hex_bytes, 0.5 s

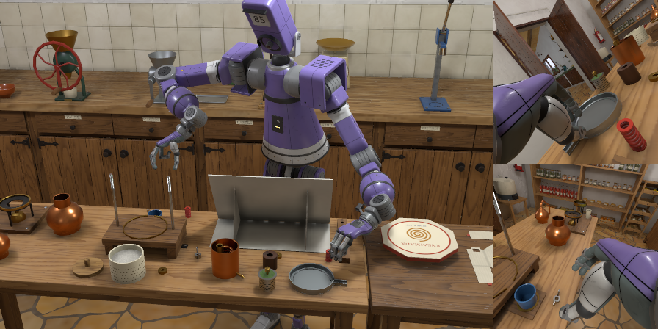R -329 950 1964, -8 90 -43, -99 -2 13, 63, tips 15 8 125, 23 86 126, 7 86 126, -10 40 66. L 271 1074 1539, -40 87 -30, 69 50 53, 17, tips 15 -31 124, 21 -63 125, 4 -63 125, -12 -63 122. Base. Camera 1959, -1 43 90, 100 2 0

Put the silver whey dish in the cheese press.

8008008008008008005708008008008008008008008008008008008008387FE8A0800800800D30800800800800800800800800800800800800800800800
